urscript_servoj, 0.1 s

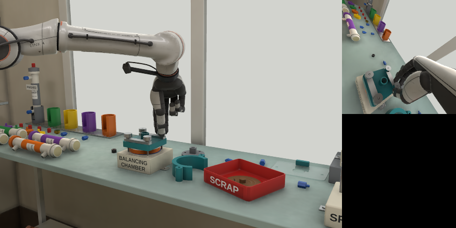R joints 50 30 66 10 91 -109, 573 -400 117, 0 0 -100, 90 43 0, 16, tips 21 47 176, 34 84 178, 9 84 178, -14 57 89, -30 56 80. Torso joints 267. Camera -391 -882 375, 89 41 -19, 42 -91 -1
servoj([0.8701, 0.5218, 1.1558, 0.1720, 1.5901, -1.9069])
rq_move(226)
set_thumb([0.021, 0.047, 0.176])
set_index([0.034, 0.084, 0.178])
set_middle([0.009, 0.084, 0.178])
set_ring([-0.014, 0.057, 0.089])
set_little([-0.030, 0.056, 0.080])
set_torso([0.267])

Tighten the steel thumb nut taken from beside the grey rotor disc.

servoj([0.8651, 0.4651, 1.2384, 0.2105, 1.4621, -1.7592])
rq_move(253)
set_thumb([0.024, 0.072, 0.167])
set_index([0.032, 0.072, 0.173])
set_middle([0.009, 0.072, 0.173])
set_ring([-0.014, 0.057, 0.086])
set_little([-0.029, 0.057, 0.078])
